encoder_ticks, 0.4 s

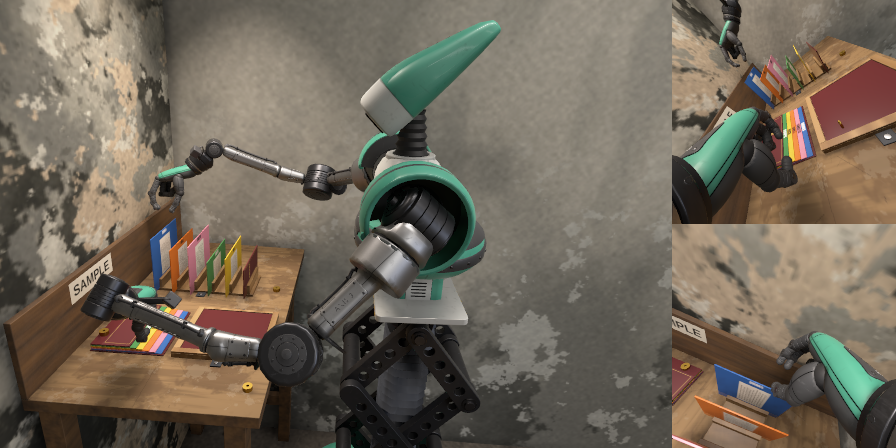R joints 59 41 -36 76 58 -62 22, 666 -258 1082, 13 31 -94, 99 0 14, 28, tips 15 25 125, 23 68 125, 6 68 125, -10 41 66, -21 39 60. L joints 42 27 -24 72 84 -81 -68, 544 136 949, 5 -26 -97, -15 95 -26, 17, tips 17 -25 106, 17 -70 108, 6 -43 75, -10 -40 66, -21 -39 60. Torso joints 334. Base. Camera 144 908 1500, 2 -94 -35, -100 -4 6
2722,2511,1637,2909,2713,1338,2294,28,15,25,125,23,68,125,6,68,125,-10,41,66,-21,39,60,2522,2351,1775,2869,3004,1128,1277,17,17,-25,106,17,-70,108,6,-43,75,-10,-40,66,-21,-39,60,334,0,0,2048

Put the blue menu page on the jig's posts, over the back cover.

2712,2511,1637,2915,2709,1345,2299,18,15,31,125,23,63,125,6,63,125,-10,41,66,-21,39,60,2523,2350,1776,2869,3004,1128,1277,17,17,-24,106,17,-70,108,6,-43,75,-10,-41,66,-21,-39,60,334,0,0,2048
